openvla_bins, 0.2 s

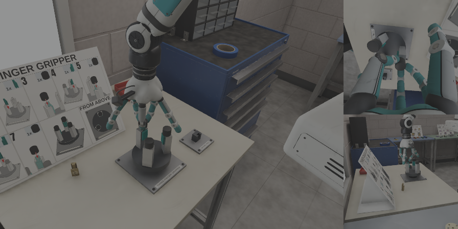R -82 19 735, -8 80 60, -1 -60 80, 19, tips 0 -19 146, 90 -30 145, 10 14 146, -10 14 147, -100 -33 140. Base. Camera 616, 9 -79 -60

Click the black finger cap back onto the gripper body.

128 129 129 128 128 128 7 128 128 128 128 128 128 128 128 128 128 128 128 128 128 128 128 128 128
